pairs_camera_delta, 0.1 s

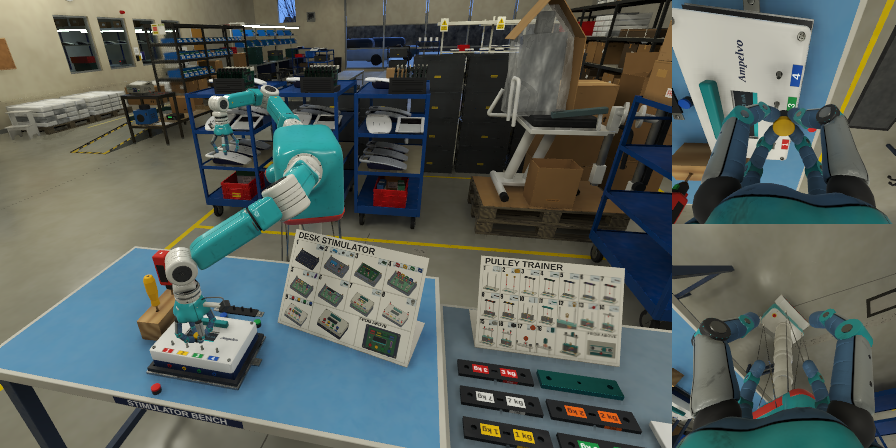R -524 -354 1772, 3 89 46, 99 -10 12, 72, tips 0 -43 123, 43 0 123, 0 43 123, -43 0 123. L -351 286 943, 1 89 46, 62 35 -70, 15, tips 0 14 120, 15 0 120, 0 -14 120, -14 0 120. Base. Camera 800, -2 -89 -45

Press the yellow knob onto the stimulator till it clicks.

R: position x=+0 y=+0 z=+0 grip=-1 thumb thumb_x=+0 thumb_y=+0 thumb_z=-1 index index_x=+0 index_y=+0 index_z=-1 middle middle_x=+0 middle_y=+1 middle_z=+0 ring ring_x=+0 ring_y=+0 ring_z=+0 | L: position x=-36 y=-1 z=+15 rotation rx=+0.1 ry=+4.9 rz=+2.5 grip=-15 thumb thumb_x=+0 thumb_y=-26 thumb_z=-21 index index_x=-36 index_y=-1 index_z=-31 middle middle_x=+0 middle_y=+37 middle_z=-34 ring ring_x=+35 ring_y=-1 ring_z=-31 | base forward=+0 left=+0 turn_left=+0.0
